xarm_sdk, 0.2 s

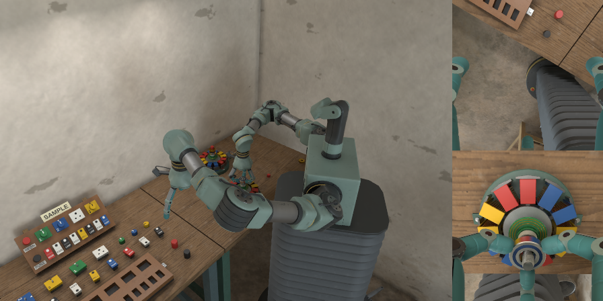R 388 -229 107, 0 0 -100, -86 -51 0, 35, tips 0 -25 132, 22 13 132, -22 12 132. L 490 262 380, 0 0 -100, 50 -86 0, 142, tips 0 82 147, 71 -41 147, -71 -41 147. Base. Camera 144 1078 1159, 20 -81 -55, -97 -23 -2
right.set_servo_cartesian([387.6, -229.0, 107.3, 179.7, 0.0, -59.3])
right.set_gripper_position(207)
right.move_thumb(0.0, -25.5, 131.8)
right.move_index(21.6, 12.7, 131.5)
right.move_middle(-22.0, 12.4, 131.8)
left.set_servo_cartesian([489.6, 262.0, 380.4, 179.8, 0.2, 30.2])
left.set_gripper_position(850)
left.move_thumb(0.0, 82.0, 146.6)
left.move_index(71.1, -41.0, 146.5)
left.move_middle(-71.1, -41.0, 146.5)
base.move(0.0, 0.0, 0.0)

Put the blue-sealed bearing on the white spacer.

right.set_servo_cartesian([387.9, -228.6, 99.0, 179.8, 0.0, -59.3])
right.set_gripper_position(117)
right.move_thumb(0.0, -20.1, 129.2)
right.move_index(13.8, 8.0, 127.5)
right.move_middle(-12.9, 8.0, 127.1)
left.set_servo_cartesian([489.4, 261.9, 380.4, 179.9, 0.2, 30.2])
base.move(0.0, 0.1, 0.0)
